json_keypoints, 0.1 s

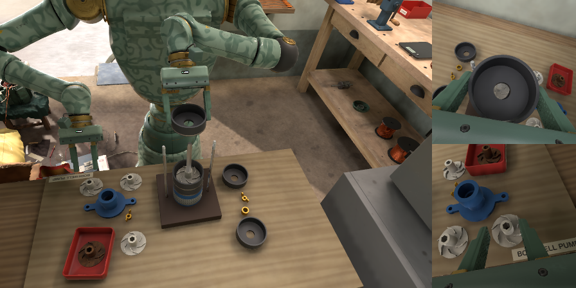R 441 -293 89, 71 0 -70, -1 -100 -1, 42. L 507 2 316, 72 0 -70, 0 -100 0, 87. Base. Camera 998 -91 782, -63 22 -74, 23 97 10
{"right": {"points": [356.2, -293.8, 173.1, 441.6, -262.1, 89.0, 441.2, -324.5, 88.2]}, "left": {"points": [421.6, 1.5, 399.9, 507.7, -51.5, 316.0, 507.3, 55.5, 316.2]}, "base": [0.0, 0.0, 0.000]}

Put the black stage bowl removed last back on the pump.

{"right": {"points": [362.2, -292.9, 162.2, 447.1, -261.6, 77.4, 446.7, -324.1, 76.9]}, "left": {"points": [458.2, -2.5, 397.7, 544.7, -51.0, 314.5, 544.6, 46.1, 314.5]}}
